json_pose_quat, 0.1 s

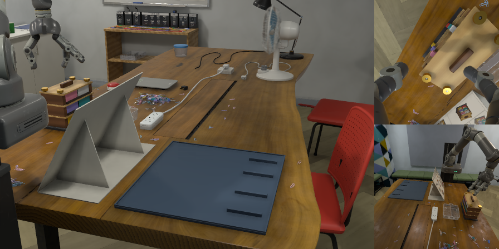R 634 247 243, 0 -1 -100, 54 -84 0, 90, tips 0 -58 176, 30 124 157, 0 55 178, -30 125 157. Base. Camera -765 -787 609, 89 30 -35, 32 -95 0
{"arm": {"position": [0.634, 0.247, 0.243], "rotation": [0.003, 0.959, 0.282, -0.002], "gripper": 0.090, "thumb": [0.000, -0.058, 0.176], "index": [0.030, 0.124, 0.157], "middle": [0.000, 0.055, 0.178], "ring": [-0.030, 0.125, 0.157]}, "base": [0.000, 0.000, 0.000]}

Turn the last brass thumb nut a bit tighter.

{"arm": {"position": [0.645, 0.262, 0.249], "rotation": [-0.002, 0.896, 0.445, -0.002], "gripper": 0.091, "thumb": [0.000, -0.059, 0.176]}}
